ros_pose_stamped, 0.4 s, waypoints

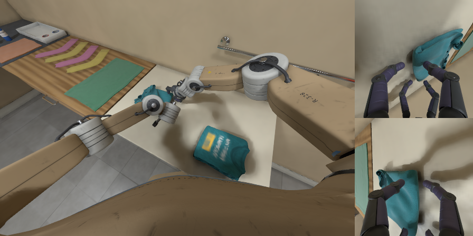R 592 -40 842, 56 26 -78, -48 -67 -56, 39, tips 0 -28 146, 0 28 147. L 487 21 839, 62 13 -77, 50 70 52, 40, tips 0 28 146, 0 -28 147. Base. Head -7 57. Camera 90 -9 1381, 53 -7 -84, -12 -99 0
right_pose: {position: {x: 0.5922, y: -0.0403, z: 0.8415}, orientation: {x: -0.884, y: 0.332, z: -0.232, w: 0.232}}
right_gripper: {position: 0.0395}
right_thumb: {thumb_x: 0.0000, thumb_y: -0.0282, thumb_z: 0.1459}
right_index: {index_x: 0.0000, index_y: 0.0278, index_z: 0.1469}
left_pose: {position: {x: 0.4869, y: 0.0210, z: 0.8391}, orientation: {x: 0.343, y: 0.877, z: 0.186, w: 0.280}}
left_gripper: {position: 0.0398}
left_thumb: {thumb_x: 0.0000, thumb_y: 0.0284, thumb_z: 0.1460}
left_index: {index_x: 0.0000, index_y: -0.0280, index_z: 0.1467}
base: {forward: 0.0000, left: 0.0000, turn_left: 0.000}
head: {pan: -0.122, tilt: 1.002}

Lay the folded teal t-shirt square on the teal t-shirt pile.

right_pose: {position: {x: 0.6078, y: -0.0220, z: 0.8300}, orientation: {x: -0.883, y: 0.334, z: -0.232, w: 0.236}}
right_thumb: {thumb_x: 0.0000, thumb_y: -0.0283, thumb_z: 0.1459}
right_index: {index_x: 0.0000, index_y: 0.0279, index_z: 0.1468}
left_pose: {position: {x: 0.5038, y: 0.0423, z: 0.8287}, orientation: {x: 0.344, y: 0.875, z: 0.191, w: 0.281}}
left_gripper: {position: 0.0399}
left_thumb: {thumb_x: 0.0000, thumb_y: 0.0290, thumb_z: 0.1459}
left_index: {index_x: 0.0000, index_y: -0.0283, index_z: 0.1466}
